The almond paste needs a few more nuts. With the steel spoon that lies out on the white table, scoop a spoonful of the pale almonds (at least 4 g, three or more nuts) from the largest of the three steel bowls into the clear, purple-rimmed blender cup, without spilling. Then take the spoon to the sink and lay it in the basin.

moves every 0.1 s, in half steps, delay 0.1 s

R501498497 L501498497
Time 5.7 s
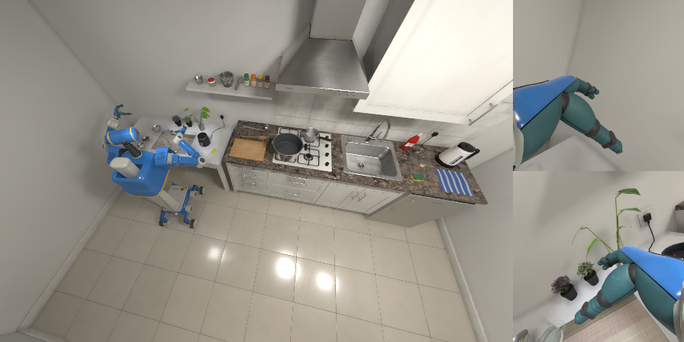C558 R273844598434536566571502570096t515488623i524605624m506606625e341871503 L164779600546534582572541443096t515512623i524395624m506394625e108837532

hold
Ri501500500
Ri502500500m501500500
Rm502500500
Rm502500500
hold
Ri501500500
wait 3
Li501500500
Li502500500m501500500
Lm502500500
hold
hold
Li501500500
hold
hold
R499492498 L501492497
R499482498e499484503 L501480497e500484500
R501466497e500468500 L499466498e500470500
R501452497e500456500 L500454496e500458500
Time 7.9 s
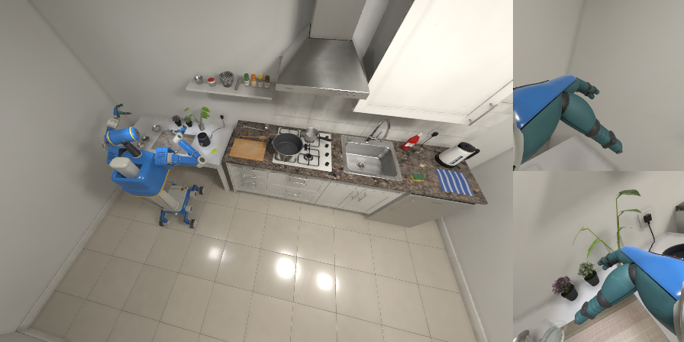C558 R272842598434536566571502570096t515488623i524605624m506606625e341870504 L164777600546534582572541443096t515512623i524395624m506394625e108836532

R501442497e500452506 L500444496e501450504
R499442498e499452507 L501442497e501448504
R501448497e499454503 L501448497e501452502
R501452497e500454500 L501450497e500452500
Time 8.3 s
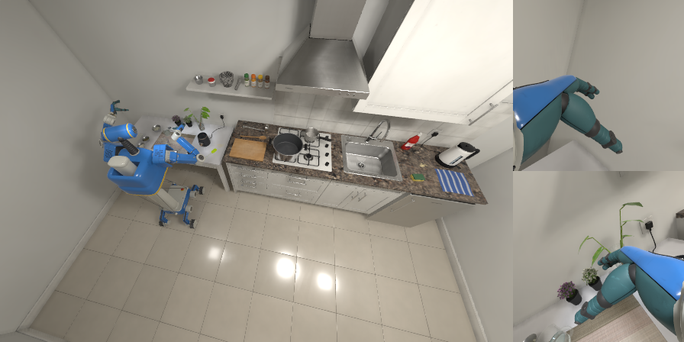C558 R273831598434536566571502570096t515488623i524605624m506606625e341860505 L164766600546534582572541443096t515512623i524395624m506394625e108826532

R501454497e500456500 L501452497e500456500
R499454498e500456500 L501454497e500458500
R499454498e500456500 L501454497e500458500
R502454499e500456500 L501454497e500458500
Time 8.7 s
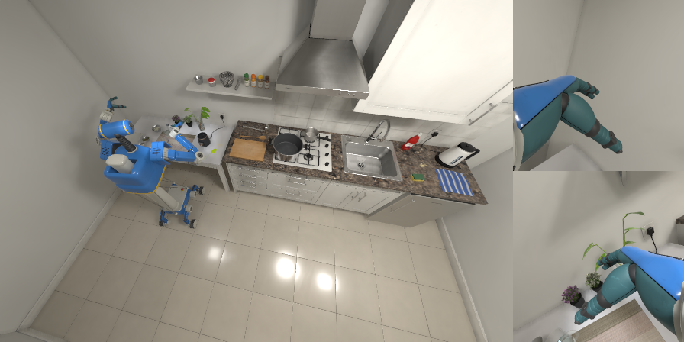C558 R273822598434536566571502570096t515488623i524605624m506606625e341851505 L164757600546534582572541443096t515512623i524395624m506394625e108816532

R501456497e499458498 L499456498e499460498
R501468497e499462492 L501466497e500468494
R499482498e500476494
L500494496
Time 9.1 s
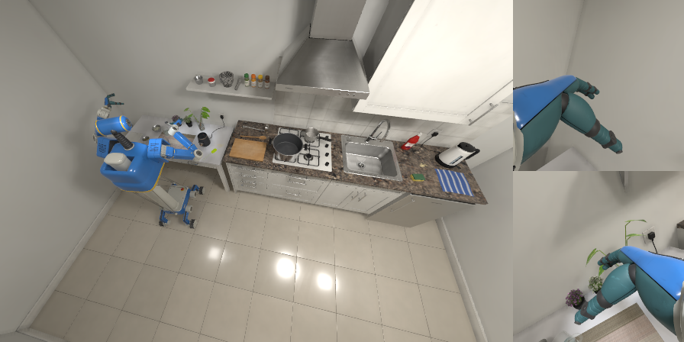C558 R273814598434536566571502570096t515488623i524605624m506606625e341842504 L164749600546534582572541443096t515512623i524395624m506394625e108808532

R501498497
hold
hold
hold
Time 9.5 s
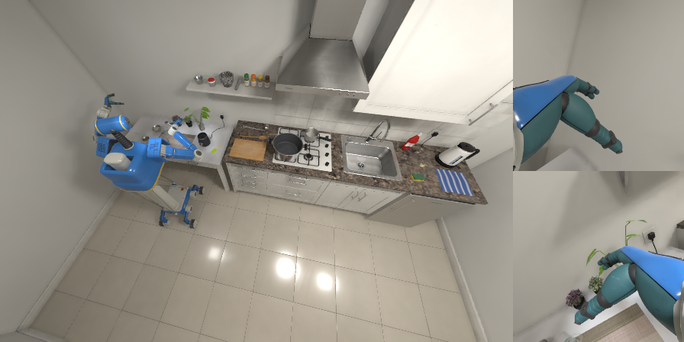C558 R273814598434536566571502570096t515488623i524605624m506606625e341841503 L164749600546534582572541443096t515512623i524395624m506394625e108808531

B500505497
L501496497 B501515492
B502528485
B503540479
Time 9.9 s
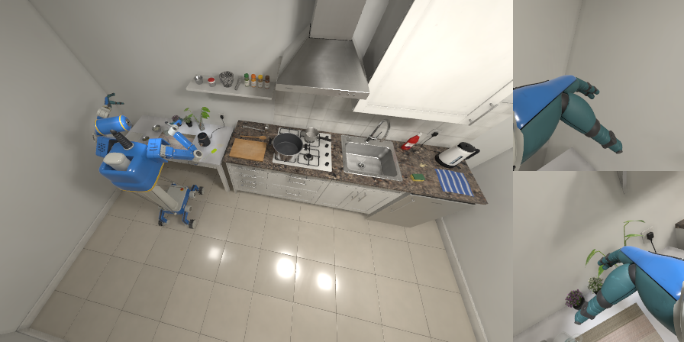C558 R273814598434535567572503569096t515488623i524605624m506606625e339841503 L165749601546535581570541442096t515512623i524395624m506394625e106808533

B504551473
B505560469
B506566465
B506568463
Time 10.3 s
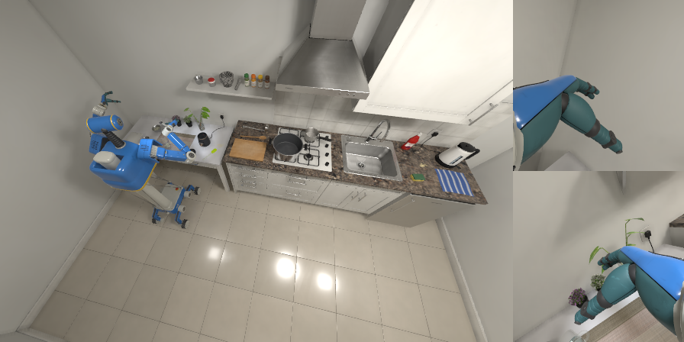C558 R261814597440536571577502564096t515488623i524605624m506606625e322841499 L152749609553534578566541437096t515512623i524395624m506394625e092808543

B506568463
B506565465
B506560468
B505553471
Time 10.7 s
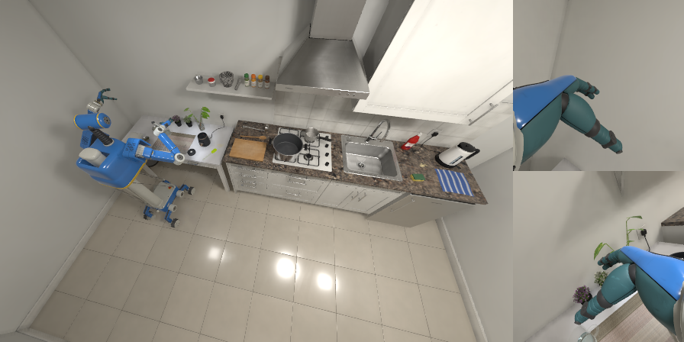C558 R246814598448536577583502555096t515488623i524605624m506606625e298841492 L139749621561534572559540430096t515512623i524395624m506394625e074808562

B503544476
B502533483
B501520489
hold
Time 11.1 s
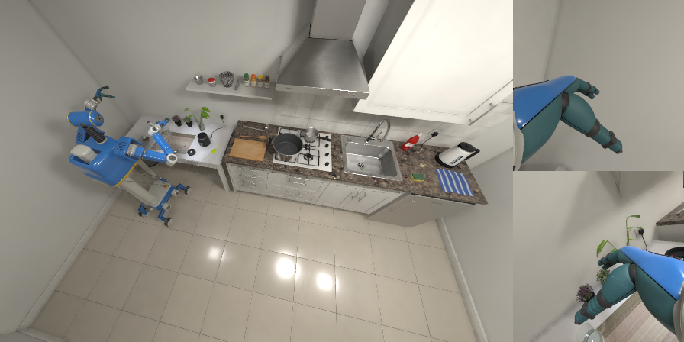C558 R237814599453536580587502550096t515488623i524605624m506606625e282841489 L132750629565534568555540427096t515512623i524395624m506394625e063807576

hold
hold
hold
hold
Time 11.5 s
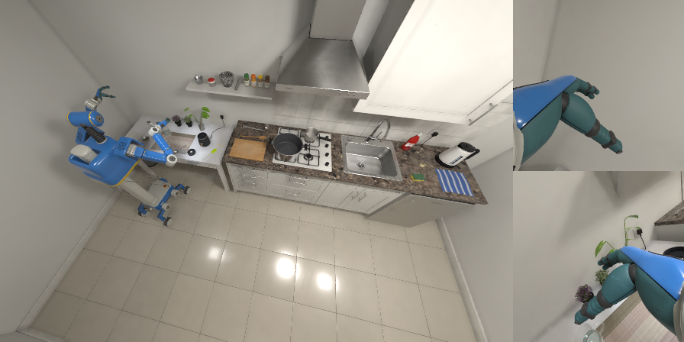C558 R240814598453536581587502550096t515488623i524605624m506606625e280841488 L135749628565534567554541427096t515512623i524395624m506394625e063807578

hold
hold
hold
hold
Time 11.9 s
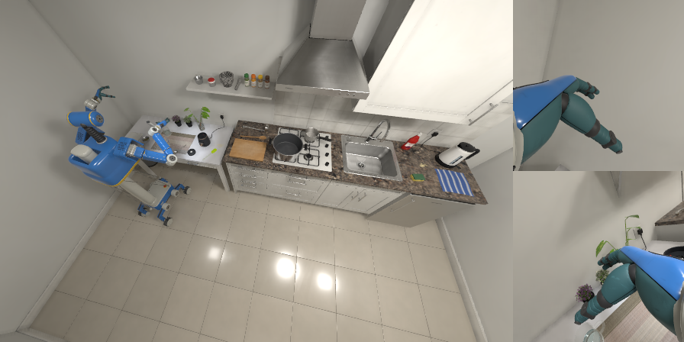C558 R238814599453536581587502550096t515488623i524605624m506606625e280841490 L133749629565534567554540427096t515512623i524395624m506394625e062808577

hold
R508508488489506504500t500508501i500489501m500492500 L509516496492504497500t500492501i500511501m500508500
R514520477478512509500t500511501i500485501m500488500 L513536501482508492500t500489501i500515501m500512500
R517526472470514512500t500513501i500487500m500488500 L519552503475510491500t500487501i500514500m500512500
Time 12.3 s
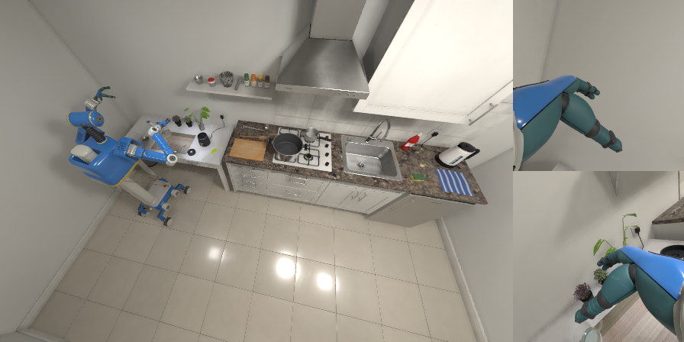C558 R239816597454539580588506547093t515492624i524599626m506602625e280841490 L135752629567536565554537424093t515508624i524401626m506398625e062808577

R517526472468514513500t500512500i500489500m500488500 L520558503470512490500t500488500i500511500m500512500
R519526473468516513500t500512500i500488500m500488500 L522562502470514489500t500488500i500512500m500512500
R521528472468516513500t500512500i500487500m500488500e506488515 L522562502470514489500t500488500i500513500m500512500
R519530473468516513500t500512500i500488500m500488500e505488513 L522562502468514489500t500488500i500512500m500512500
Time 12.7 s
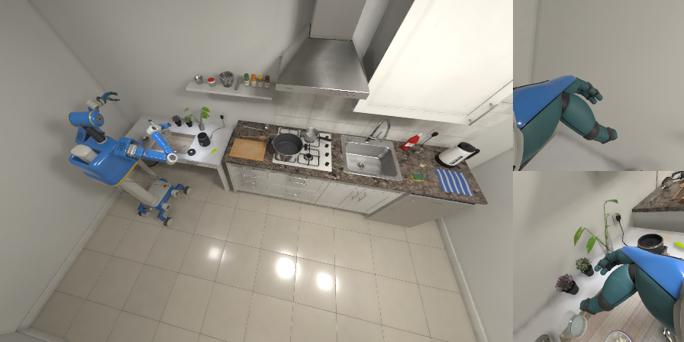C558 R243822592458552575591524534062t515507624i524583625m506587625e281840492 L139764629575542551549516414062t515493624i524418625m506414625e066815577

R519528473468516513500t500511500i500488500m500488500e504490516 L525564503468514489500t500489500i500510500m500512500
R518528471468516513500t500510500i500488500m500488500e502492516 L525564503470512489500t500490500i500505500m500511500
R521528472468516513500t500509500i500495500m500488500e512482513 L523564504470512489500t500492500i500504500m500505500
R521528472468516513500t500510500i500495500m500495500e520470507 L522564502470514489500t500497500m500504500
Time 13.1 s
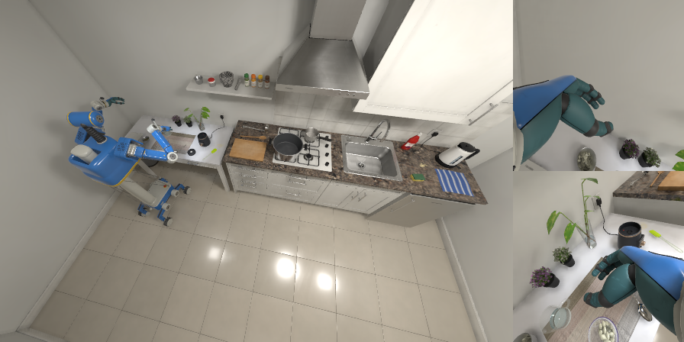C558 R247829586461564566591538517035t515520624i524568626m506572625e282838494 L145778630583545533541493409037t515480624i524428625m506428625e069823576

R519530473468514513500t500503500m500495500e522464502 L522564502470514489500t500501500i500501500m500501500
R519530473467514513500t500504500e522462502 L525564503468514489500t500495499i500504499m500505499
R521528472468516513500t500503499i500498499m500497499e522462500 L523564504468514489500t500499500i500501500m501500500
R522528474468516513500t501511497i499494498m500494498e520464501 L523564504470512489500t500494499i500503499m500503499
